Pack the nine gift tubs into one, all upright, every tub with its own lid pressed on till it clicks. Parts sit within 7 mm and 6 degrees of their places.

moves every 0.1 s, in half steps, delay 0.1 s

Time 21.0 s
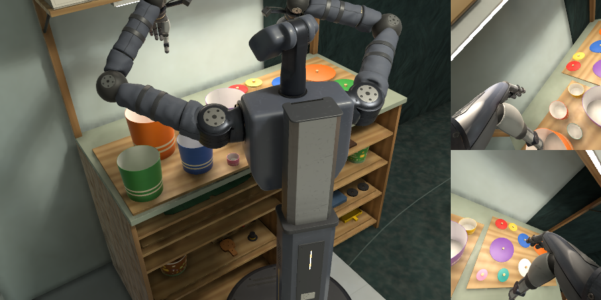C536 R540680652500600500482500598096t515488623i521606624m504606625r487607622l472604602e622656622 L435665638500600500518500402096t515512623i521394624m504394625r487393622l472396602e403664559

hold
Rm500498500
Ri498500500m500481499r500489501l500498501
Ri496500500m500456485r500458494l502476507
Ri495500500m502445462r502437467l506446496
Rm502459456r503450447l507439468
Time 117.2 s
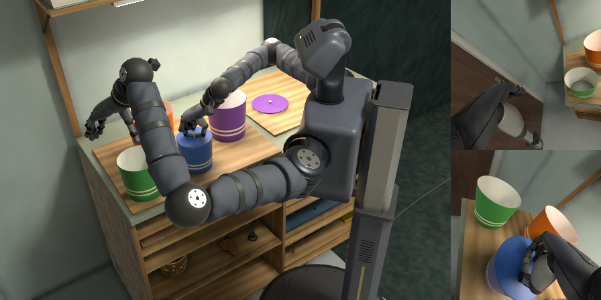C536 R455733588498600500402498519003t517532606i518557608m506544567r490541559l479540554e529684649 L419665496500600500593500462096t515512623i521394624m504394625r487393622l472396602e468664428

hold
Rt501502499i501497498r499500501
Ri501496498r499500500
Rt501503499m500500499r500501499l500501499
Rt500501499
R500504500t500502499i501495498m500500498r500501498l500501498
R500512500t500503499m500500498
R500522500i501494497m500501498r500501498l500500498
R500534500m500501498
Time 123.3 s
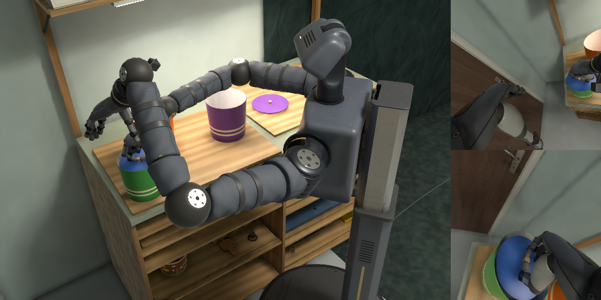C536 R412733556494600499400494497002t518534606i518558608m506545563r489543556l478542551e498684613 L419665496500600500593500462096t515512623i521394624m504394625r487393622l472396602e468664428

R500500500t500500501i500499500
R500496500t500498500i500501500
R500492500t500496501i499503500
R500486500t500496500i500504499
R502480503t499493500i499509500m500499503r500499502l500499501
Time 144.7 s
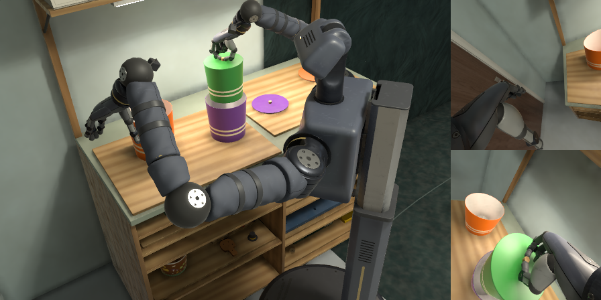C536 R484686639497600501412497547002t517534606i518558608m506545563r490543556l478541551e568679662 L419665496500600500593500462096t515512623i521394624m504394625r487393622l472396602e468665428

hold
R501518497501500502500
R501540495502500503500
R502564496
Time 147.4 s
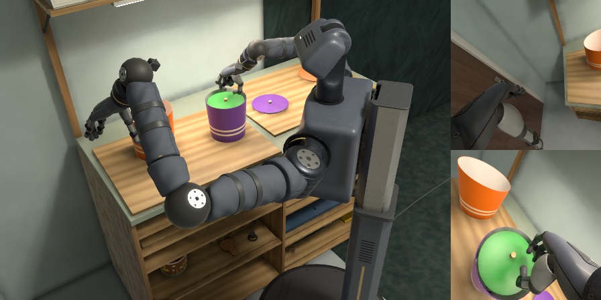C536 R492720647496600502416496554016t517525607i517569608m506543571r490541561l479539555e592686661 L419665496500600500593500462096t515512623i521394624m504394625r487393622l472396602e468665428

R569530570499528498500r500500502
R561554566499528498500l500500502
R555570560499526498500m500500501r500500502
R553576556499526498500r500500502l501500502
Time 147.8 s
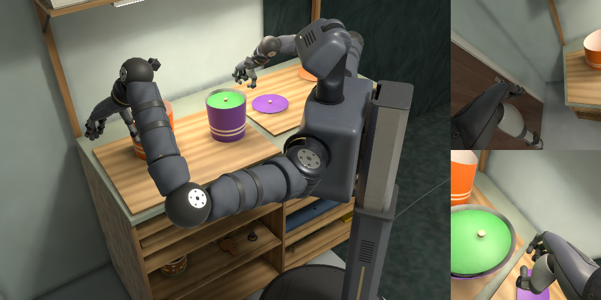C536 R506728662497600501429497570016t517525606i517569608m506544573r490541563l478539558e607684656 L419665496500600500593500462096t515512623i521394624m504394625r487393622l472396602e468665428

R553576556499526498500r500500502
R554574558499524498500
R555572560499524498500r500499501
R555566560500522500500r500499501e522498489
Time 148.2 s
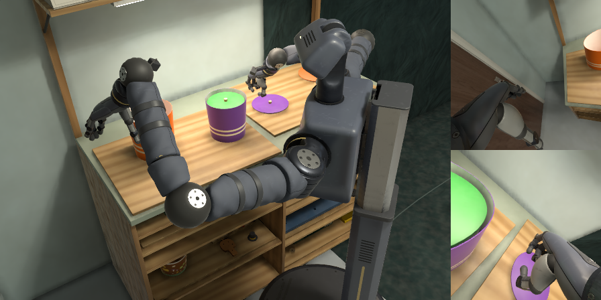C536 R518744675499600500443499582016t517525606i517569608m506544574r490541565l479539559e613681653 L419665496500600500593500462096t515512623i521394624m504394625r487393622l472396602e468665428

R557558559500518500500
R546542549500514500500
R534528533500510500500
R515512517
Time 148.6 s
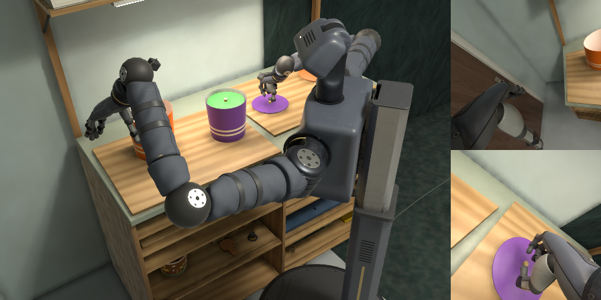C536 R529756687499600499454500589016t517525606i517569608m506544574r490540566l479539559e617680651 L419665496500600500593500462096t515512623i521394624m504394625r487393622l472396602e468665428

hold
R500500500
hold
R502502499t500504500i500496500
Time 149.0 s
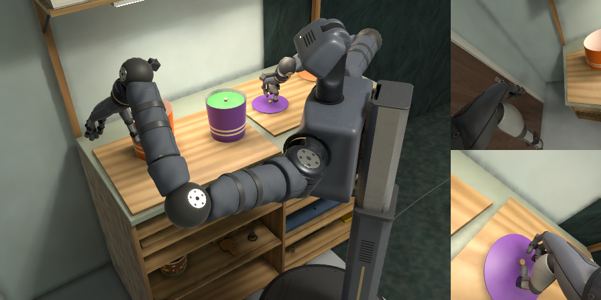C536 R530757688499600500455500589016t517525606i517569608m506544574r490540566l479539559e617680651 L419665496500600500593500462096t515512623i521394624m504394625r487393622l472396602e468665428

R503514501501500497500t500505500i500495500
R504526502i500495500
R502528503501500497500i501495500
R501522502t500501500i501495500
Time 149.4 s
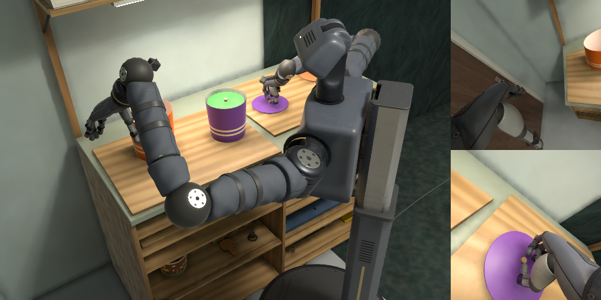C536 R531761688501600500455500589008t517530606i518563608m506544574r490540566l479539559e615681652 L419665496500600500593500462096t515512623i521394624m504394625r487393622l472396602e468665428

Rt500501500i500495500
Rt500503500i500495500
Rt500504500i500495500
Rt500504500i500495500
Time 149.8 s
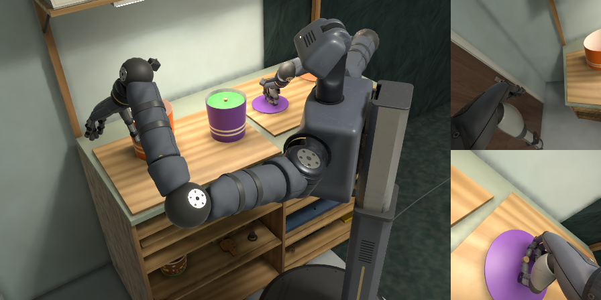C536 R531762688501600500455500589003t517532607i518558608m506544574r490540566l479539559e615681652 L419665496500600500593500462096t515512623i521394624m504394625r487393622l472396602e468665428

Rt500500499i500499499
Rt501503498i501497498m500500498r500501498l500501498
R500504500t501505497i501495497m500500497r500500497l501500497
Rm500500497l501500497
Rt501506498i501494498m500500497r500500497l501500497
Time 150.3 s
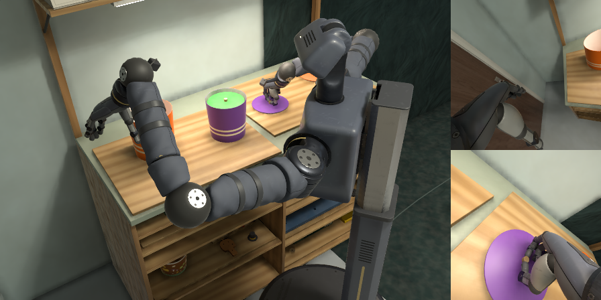C536 R531762688501600500455500589002t518533606i519557607m507544572r490540563l479539557e615681652 L419665496500600500593500462096t515512623i521394624m504394625r487393622l472396602e468665428

Rm500500497r500500497
R500500500m500500497l500500498
R498488497m500500497r500500497l500500498
R494470494
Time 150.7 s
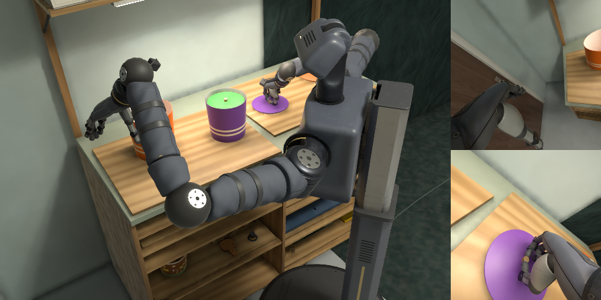C536 R531762688501600500455500589002t518533606i519557608m507544568r491540560l479539554e615681652 L419665496500600500593500462096t515512623i521394624m504394625r487393622l472396602e468665428

R487446489500498500500t500505497m500500497r499501497l500501498
R480426482500496500500
R476414477500496500500m500500497
R472408473500494500500m500501498r500501499l500501499
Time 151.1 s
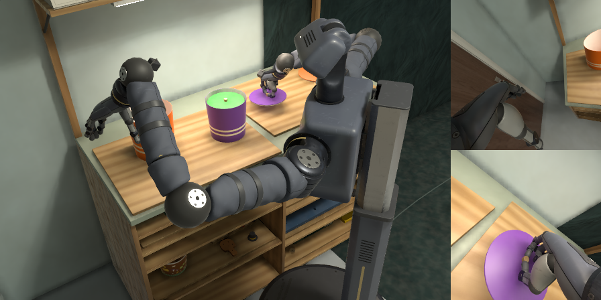C536 R527747684501600500453500588002t518534606i519557608m507544565r490541557l479540552e617680651 L419665496500600500593500462096t515512623i521394624m504394625r487393622l472396602e468665428

R468408470500492500500
R466410467500492500500
R462414465500490500500m500501499r500501499l500501499
R457418461499488498500
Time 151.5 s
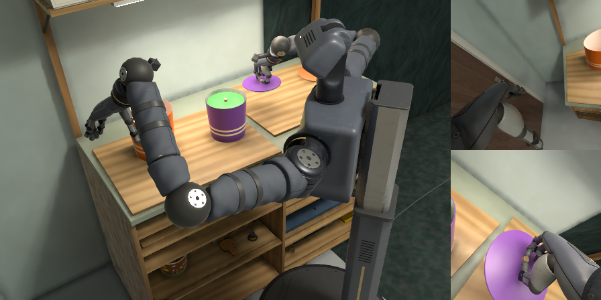C536 R520727677500600501448499585002t518534606i519557608m507545563r490542557l478541551e614681653 L419665496500600500593500462096t515512623i521394624m504394625r487393622l472396602e468665428

R449428451497486499500
R443442446498484501500
R435466439500480500500
R429486433500478500500
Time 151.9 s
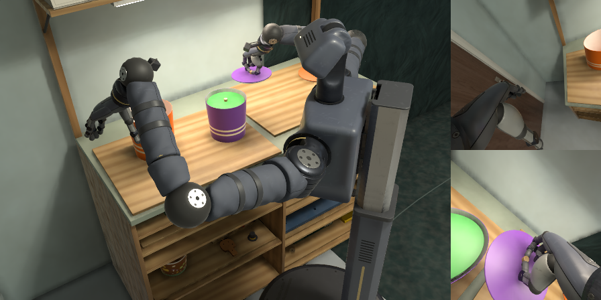C536 R507714665500600500437500578002t518534606i519557608m507546562r490542556l478542551e601684658 L419665496500600500593500462096t515512623i521394624m504394625r487393622l472396602e468665428

R427500430500478500500
R427504430500478500500e418512520
R432506434500482500500e420506514
R439506439500486500500e425508508
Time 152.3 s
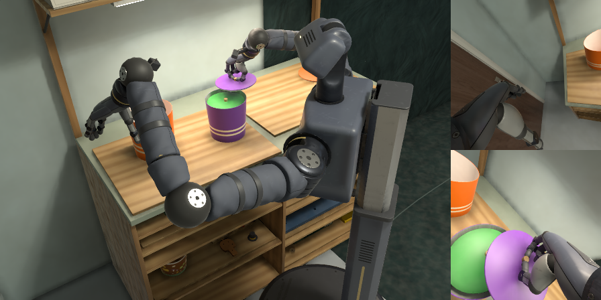C536 R492715650501600501426500567002t518534606i519557608m507546562r490542556l478542551e583687662 L419665496500600500593500462096t515512623i521394624m504394625r487393622l472396602e468665428

R453506454498490501500
R467506469498494501500
R485504483
hold
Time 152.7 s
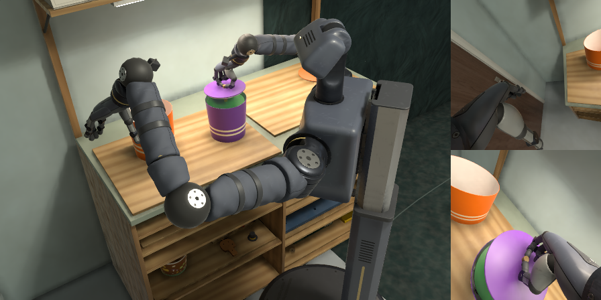C536 R484716643501600500423500563002t518534606i519557608m507546562r490542556l478542551e573689663 L419665496500600500593500462096t515512623i521394624m504394625r487393622l472396602e468665428

hold
hold
R505512485502500503500
R508524474506502506500
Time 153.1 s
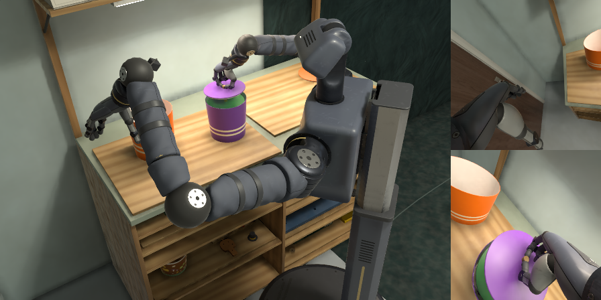C536 R484717641499600501423499563002t518534606i519557608m507546562r490542556l478542551e573689663 L419665496500600500593500462096t515512623i521394624m504394625r487393622l472396602e468665428

R507528481
R503526493501502502500
R500518500
R500510500500502500500
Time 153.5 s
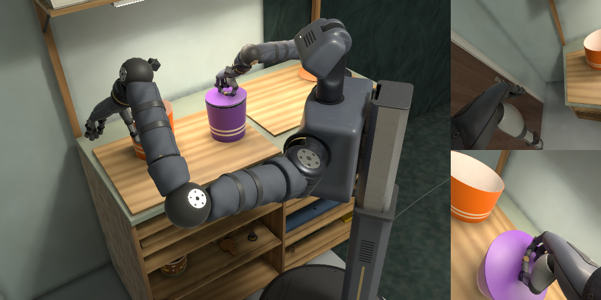C536 R485722639497600503424496565002t518534606i519557608m507546562r490542556l478542551e574691663 L419665496500600500593500462096t515512623i521394624m504394625r487393622l472396602e468665428

R498506501
R497506502
R498506504501500502500
R499506503502500503500
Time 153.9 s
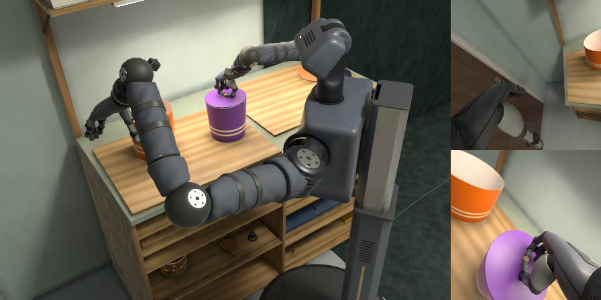C536 R485724639497600503424496565002t518534606i519557608m507546562r490542556l478542551e574691663 L419665496500600500593500462096t515512623i521394624m504394625r487393622l472396602e468665428

R500504500
hold
hold
R498512501
R498524501
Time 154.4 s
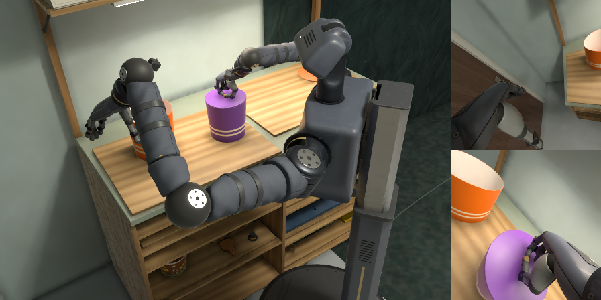C536 R485724639496600504424494565002t518534606i519557608m507546562r490542556l478542551e574691663 L419665496500600500593500462096t515512623i521394624m504394625r487393622l472396602e468665428

R501534502
R499542503
R498544504
hold
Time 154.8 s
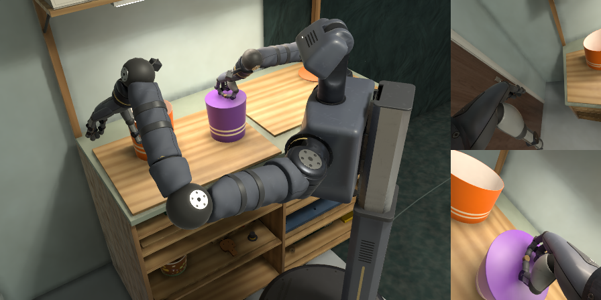C536 R485725639494600505425492565002t517535604i519559606m507546562r490542556l478542551e575692663 L420665495500600500593500462096t515512623i521394624m504394625r487393622l472396602e468665428

hold
R498524504
R498506504
R498498504
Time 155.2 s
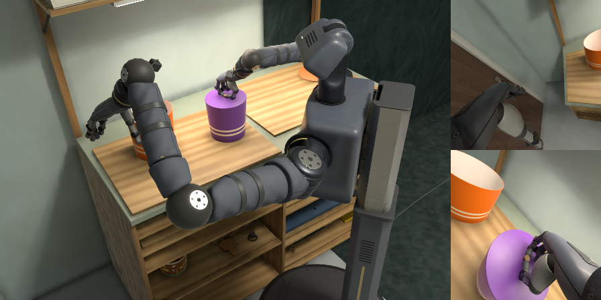C536 R485724639495600504424494565002t517535605i519558607m507546562r490542556l478542551e575692663 L419665496500600500593500462096t515512623i521394624m504394625r487393622l472396602e468665428

R497492502
R495480499
R488464496
R482446494500498500500
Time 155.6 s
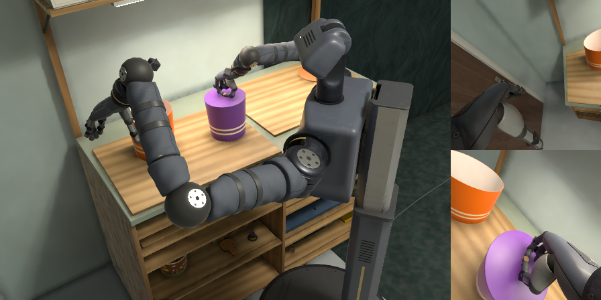C536 R483721639496600504424495565002t518534606i519558608m507546562r490542556l478542551e572691663 L419665496500600500593500462096t515512623i521394624m504394625r487393622l472396602e468665428

R476430491500496500500
R468414489500496500500
R461404486500496500500
R457404484500494500500
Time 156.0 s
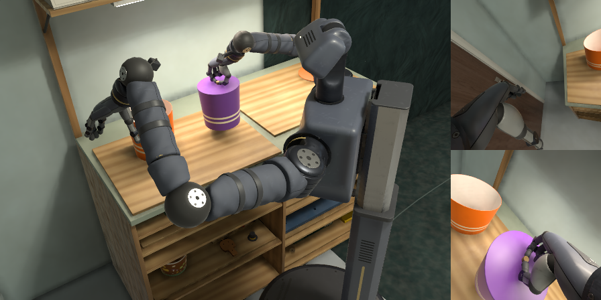C536 R476703637496600503422495563002t518534606i519558608m507546562r490542556l478542551e560686662 L419665496500600500593500462096t515512623i521394624m504394625r487393622l472396602e468665428

R456406485500494500500
R452408483500492500500
R446410481500490500500
R438418479500490500500
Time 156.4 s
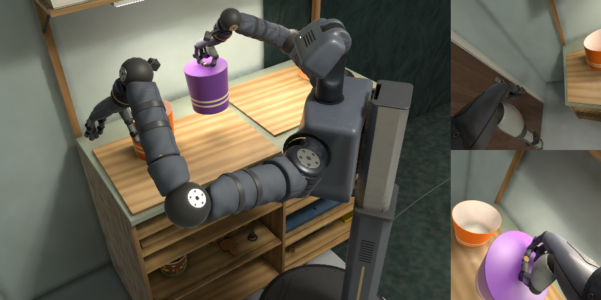C536 R466683633497600503418496558002t518534606i519558608m507546562r490542556l478542551e545677657 L419665496500600500593500462096t515512623i521394624m504394625r487393622l472396602e468665428

R429428476500488500500
R420450472500484500500
R413470469501482502500
R409490469501482502500
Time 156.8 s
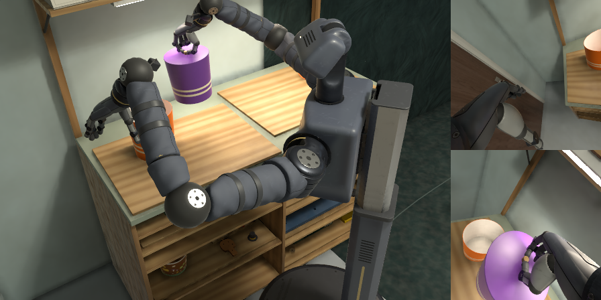C536 R448672627497600502412497548002t518534606i519558608m507546562r490542556l478542551e529669648 L419665496500600500593500462096t515512623i521394624m504394625r487393622l472396602e468665428

R404502470500482500500
R401508469500482500500
R403512468499484503500
R414514471499488503500
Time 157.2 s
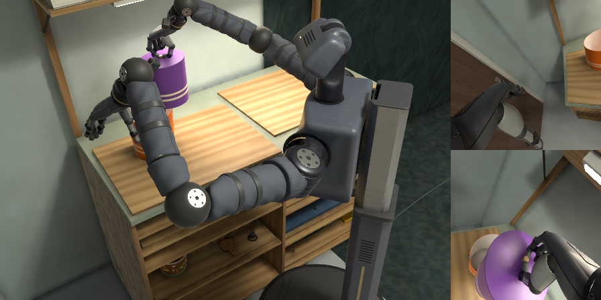C536 R427673620498600501407498536002t518534606i519558608m507546562r490542556l478542551e516667635 L419665496500600500593500462096t515512623i521394624m504394625r487393622l472396602e468665428

R430514477501492502500
R448510485501494502500
R465508489499496503500
R482504494
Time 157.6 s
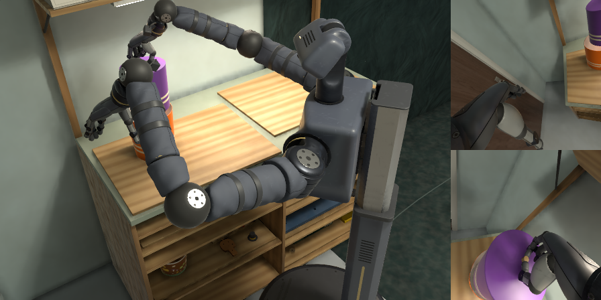C536 R414676616498600501405498531002t518534606i519558608m507546562r490542556l478542551e508665625 L419665496500600500593500462096t515512623i521394624m504394625r487393622l472396602e468665428

hold
hold
hold
hold
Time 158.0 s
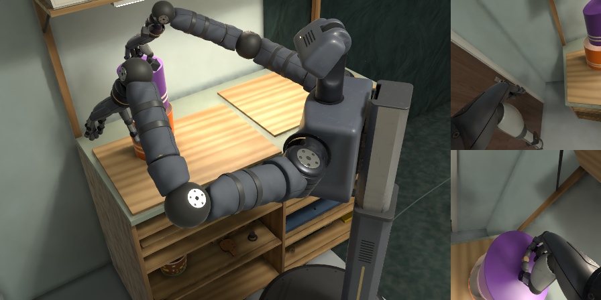C536 R414676616497600501405497531002t518534606i519558608m507546562r490542556l478542551e508665625 L419665496500600500593500462096t515512623i521394624m504394625r487393622l472396602e468665428

hold
hold
hold
hold
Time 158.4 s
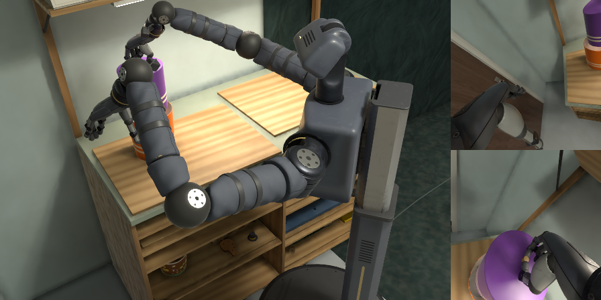C536 R414676616497600501405497531002t518534606i519558608m507546562r490542556l478542551e508665625 L419665496500600500593500462096t515512623i521394624m504394625r487393622l472396602e468665428

hold
hold
R505508501502500503500
R509524504502500508500
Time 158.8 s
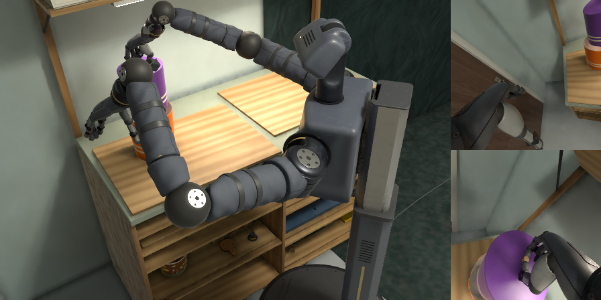C536 R414677616496600502405496531002t518534606i519558608m507546562r490542556l478542551e508666626 L419665496500600500593500462096t515512623i521394624m504394625r487393622l472396602e468665428

R508550505501500506500
R504570502
R500584500
R499590498
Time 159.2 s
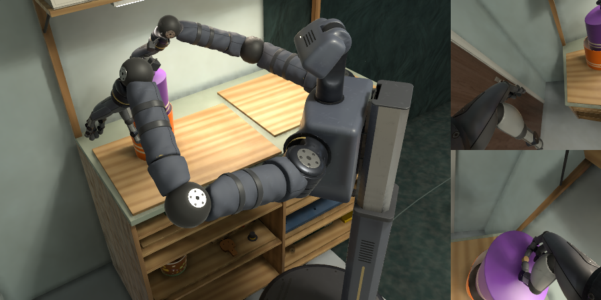C536 R415692617493600502405493531002t518534606i519558608m507546562r490542556l478542551e511676633 L419665496500600500593500462096t515512623i521394624m504394625r487393622l472396602e468665428

R501592497
R502592499
R503586501
R503576501e510548508
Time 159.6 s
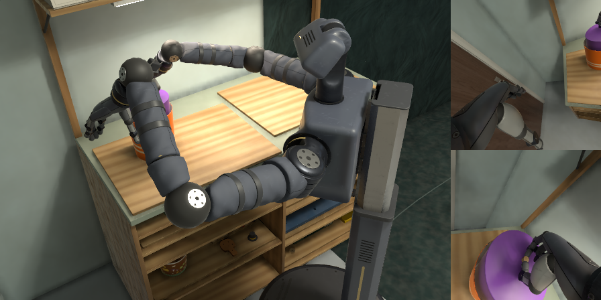C536 R414712617494600502405493531002t518534606i519558608m507546562r490542556l478542551e514687637 L419665496500600500593500462096t515512623i521394624m504394625r487393622l472396602e468665428

R502558499
R500542500
R500524500
R502510499
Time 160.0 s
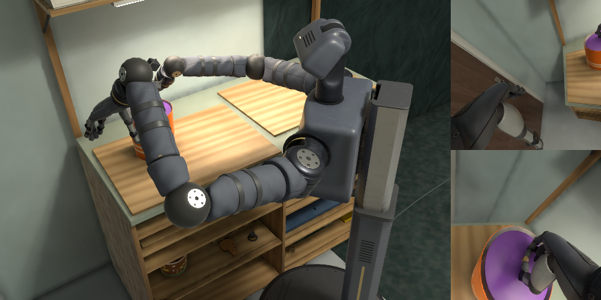C536 R414723617494600502405493531002t518534606i519558608m507546562r490542556l478542551e515693637 L419665496500600500593500462096t515512623i521394624m504394625r487393622l472396602e468665428

R502502499
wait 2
Rt500503498i500497498
Rt500500501i500500501
R502496499501500502500t500498500i500501500
R500492500t500496501i500502500
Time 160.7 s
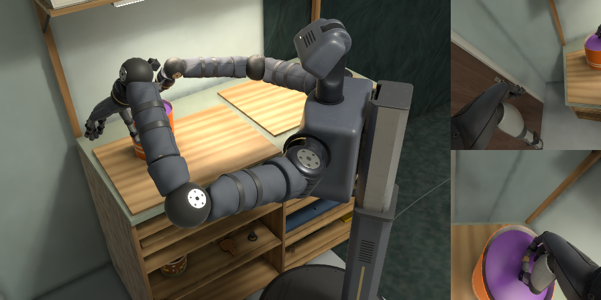C536 R415723617493600502405493531003t517534606i518559609m507546562r490542556l478542551e515693637 L419665496500600500593500462096t515512623i521394624m504394625r487393622l472396602e468665428

R500486500500500500500t500496500i500503499
R503478501t499493500i499509499m500499503r500499502l500499501
R509468506t500495500m500498507r500497503l501497503
R521462515500502500500m500498507r500499506l500499504
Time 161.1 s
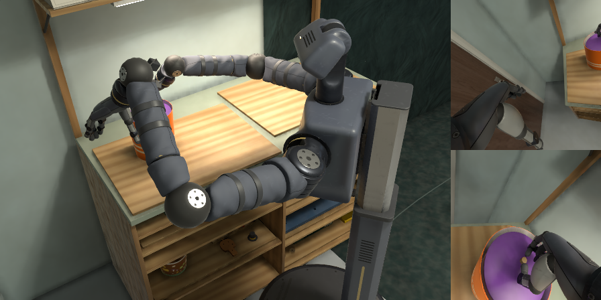C536 R415719617493600502405493531013t517527606i518565608m507545564r490541557l478541551e515691638 L419665496500600500593500462096t515512623i521394624m504394625r487393622l472396602e468665428

R545468536500506500500t500499500m500499507r500499504l500499503
R568480554500510500500m500500505r500500503l500501504
R581492563499512498500r500500502l501499504
R585502565499514498500r500500502l501499504
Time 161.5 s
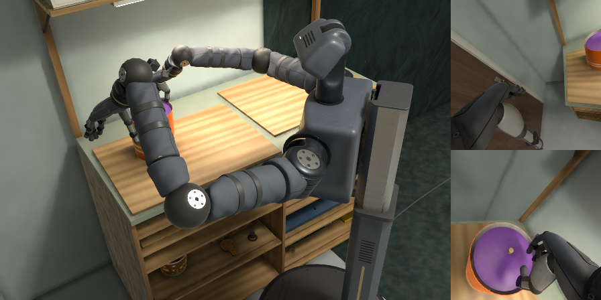C536 R426713626493600503407492536016t517525606i517569608m507543573r490540562l478540556e526690647 L419665496500600500593500462096t515512623i521394624m504394625r487393622l472396602e468665428

R584510564499514498500m500500501r500500502
R584514564499516498500r500500502
R584516564499518498500r500500502
R584518564499518498500
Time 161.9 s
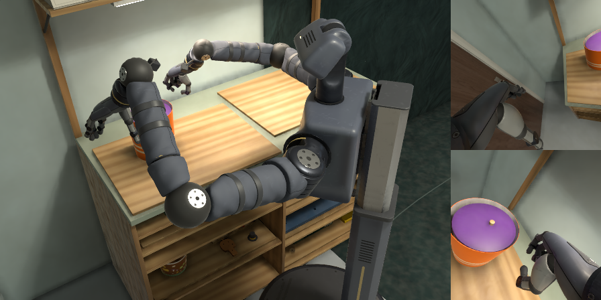C536 R445716640493600503412493547016t517525606i517569608m507543574r490540565l479539559e544691657 L419665496500600500593500462096t515512623i521394624m504394625r487393622l472396602e468665428

R584522564498518497500
R581522563501518497500
R581522563501520497500
R581522563499520498500
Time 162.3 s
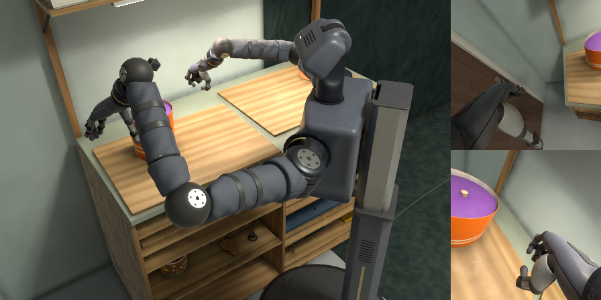C536 R463720654495600504419494559016t517525606i517569608m507543574r490540566l479539559e563692662 L419665496500600500593500462096t515512623i521394624m504394625r487393622l472396602e468665428

R581524563499522498500
R581526563499522498500
R582526562499522498500
R582526562499522498500
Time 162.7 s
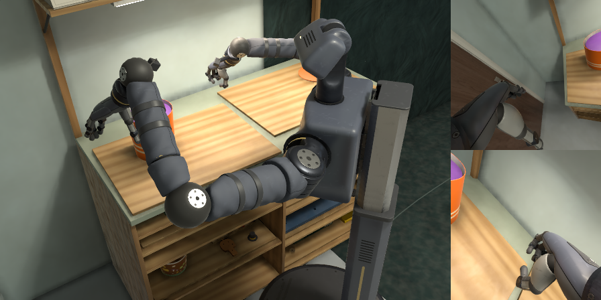C536 R481726668496600504430495571016t517525606i517569608m507543574r490540566l479539559e582691662 L419665496500600500593500462096t515512623i521394624m504394625r487393622l472396602e468665428

R580524561499522498500
R580524561499522498500
R581526563499522498500
R581526563499524498500
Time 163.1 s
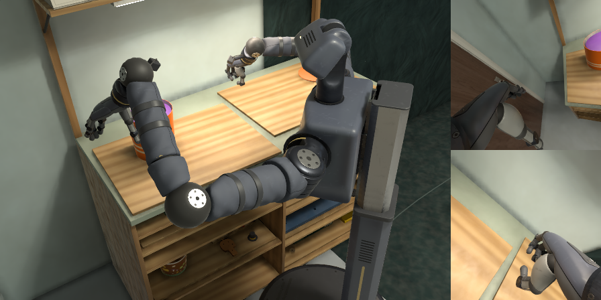C536 R499731682498600503443496582016t517525606i517569608m507543574r490540566l479539559e597687660 L419665496500600500593500462096t515512623i521394624m504394625r487393622l472396602e468665428

R582524562500524500500
R582524562500522500500
R581524563499522498500
R581522563497522499500
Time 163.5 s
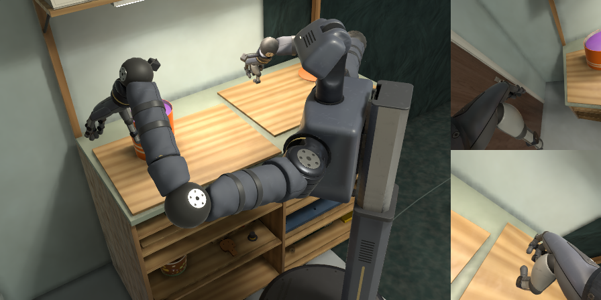C536 R517737696499600503458497591016t517525606i517569608m507543574r490540566l479539559e608682655 L419665496500600500593500462096t515512623i521394624m504394625r487393622l472396602e468665428

R581522563498522501500
R582524562500522500500
R582522562499522498500e525496487
R581522563499522498500e519498489
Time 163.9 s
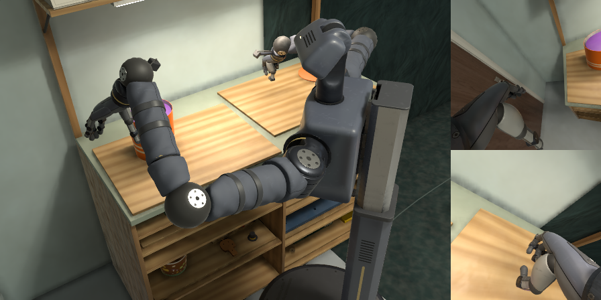C536 R535742710499600502474498597016t517525606i517569608m507543574r490540566l479539559e615679652 L419665496500600500593500462096t515512623i521394624m504394625r487393622l472396602e468664428

R581522563500520500500
R582522562500520500500
R582518562500520500500
R582520562500518500500
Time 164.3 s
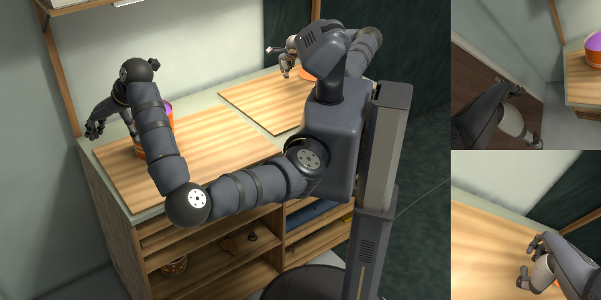C536 R553747724500600501490499600016t517525606i517569608m507543574r490540566l479539559e617678650 L419665496500600500593500462096t515512623i521394624m504394625r487393622l472396602e468665428

R582520565500518500500
R582520565499516498500
R581520563499514498500
R582518562502514499500
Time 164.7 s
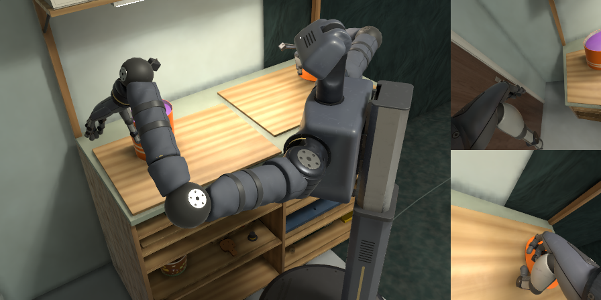C536 R571752738500600500503500600016t517525606i517569608m507543574r490540566l479539559e615679652 L419665496500600500593500462096t515512623i521394624m504394625r487393622l472396602e468665428

R580516561502514499500
R575516557500512500500
R559512546500508500500
R543508532502506499500
